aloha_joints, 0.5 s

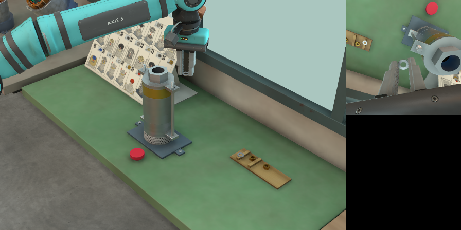R joints 18 27 53 0 100 -57, 862 -260 1067, 0 0 -100, -63 78 0, 18. Camera 85 -1229 1779, 50 66 -57, 80 -60 0
[0.313, 0.463, 0.924, -0.004, 1.748, -0.993, 0.16]

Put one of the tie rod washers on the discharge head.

[0.175, 0.344, 1.067, -0.001, 1.726, -0.855, 0.11]
